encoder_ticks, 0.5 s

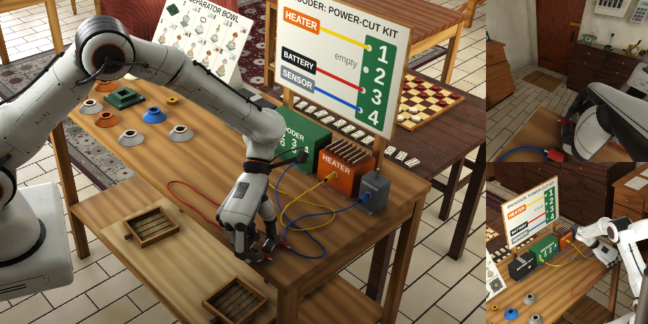R joints 1 43 90 -63 92 150, 594 -177 4, 18 -36 -92, -89 -45 0, 0, tips 24 52 154, 26 79 156, 9 62 90, -14 58 81, -31 59 73. Torso joints 506. Base. Camera 235 -1037 951, 27 76 -59, 94 -34 0
2056,2536,3075,1336,3095,3760,0,24,52,154,26,79,156,9,62,90,-14,58,81,-31,59,73,506,0,0,2048

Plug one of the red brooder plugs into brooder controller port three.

2006,2420,3152,1267,3087,3718,0,26,61,149,28,70,151,9,64,87,-15,62,78,-31,60,71,506,0,0,2048
